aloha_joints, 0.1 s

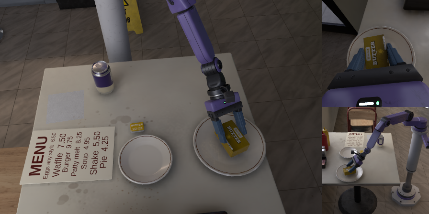R joints -3 -38 77 66 -116 18 -48, 642 371 67, 69 24 -68, 33 -94 0, 61. Camera 1067 130 831, -59 4 -81, 9 100 -2
[-0.059, -0.656, 1.342, 1.146, -2.023, 0.306, -0.839, 0.65]

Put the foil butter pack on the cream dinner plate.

[-0.049, -0.671, 1.375, 1.120, -2.040, 0.313, -0.819, 0.62]
